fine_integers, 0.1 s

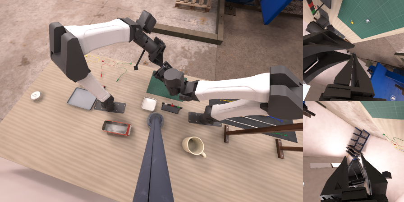R 281 -17 147, 88 42 -21, -46 66 -60, 37. L 294 8 159, -5 -80 -60, 90 22 -37, 3. Camera -105 8 619, 36 5 -93, 14 -99 0
28131,-1700,14658,-9400,15199,-1559,3746,29366,758,15878,13479,20677,-10787,310

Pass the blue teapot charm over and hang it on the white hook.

26510,-6001,11764,-12645,16667,-4410,3746,28521,1376,15370,14647,18966,-10424,150
